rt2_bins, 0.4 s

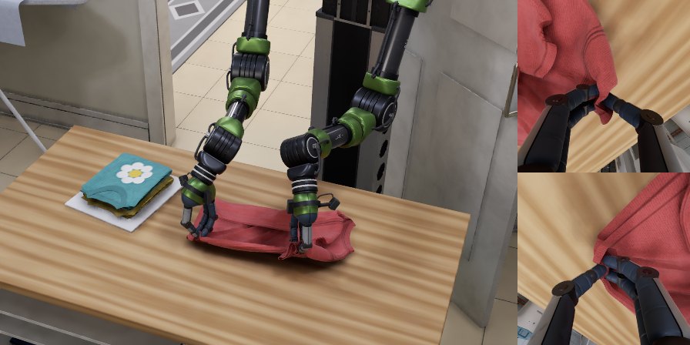R 698 -44 50, 14 4 -99, -93 34 -11, 0, tips 0 -4 146, 12 8 146, -12 8 146. L 650 224 83, 13 4 -99, 73 67 13, 0, tips 0 5 140, 12 -8 144, -12 -9 144. Base. Camera 1894 840 1293, -70 -41 -58, -52 86 1

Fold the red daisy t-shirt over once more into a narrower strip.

0 106 120 134 135 108 128 254 128 128 128 128 128 128 128 128 128 83 113 140 136 107 120 255 128 128 128 128 128 128 128 128 128 128 128 128
